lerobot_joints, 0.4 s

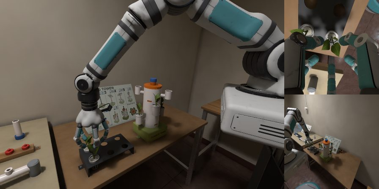R joints -26 55 85 -1 40 -94, 605 262 894, 1 -1 -100, -50 87 -1, 60, tips 0 -38 147, 36 -12 147, 22 30 147, -22 31 147, -36 -12 146. Torso joints 792. Base. Camera 199 564 1254, 47 -83 -30, -86 -51 5
{"j1.pos": -25.7, "j2.pos": 54.7, "j3.pos": 85.1, "j4.pos": -0.5, "j5.pos": 39.9, "j6.pos": -93.8, "grip.pos": 38, "thumb_x.pos": 0.0, "thumb_y.pos": -37.7, "thumb_z.pos": 146.6, "index_x.pos": 35.7, "index_y.pos": -11.5, "index_z.pos": 147.0, "middle_x.pos": 22.3, "middle_y.pos": 30.4, "middle_z.pos": 146.9, "ring_x.pos": -22.3, "ring_y.pos": 30.7, "ring_z.pos": 146.9, "little_x.pos": -35.7, "little_y.pos": -11.8, "little_z.pos": 146.4, "t1.pos": 791.7, "forward.pos": 0.0, "left.pos": 0.0, "turn_left.pos": 0.0}

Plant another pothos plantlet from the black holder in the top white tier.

{"j1.pos": -25.6, "j2.pos": 56.4, "j3.pos": 84.1, "j4.pos": 0.2, "j5.pos": 39.4, "j6.pos": -94.5, "grip.pos": 38, "thumb_x.pos": 0.0, "thumb_y.pos": -37.8, "thumb_z.pos": 146.6, "index_x.pos": 35.9, "index_y.pos": -11.6, "index_z.pos": 146.9, "middle_x.pos": 22.4, "middle_y.pos": 30.5, "middle_z.pos": 146.9, "ring_x.pos": -22.3, "ring_y.pos": 30.8, "ring_z.pos": 146.9, "little_x.pos": -35.8, "little_y.pos": -11.9, "little_z.pos": 146.3, "t1.pos": 791.7, "forward.pos": 0.0, "left.pos": 0.0, "turn_left.pos": 0.0}
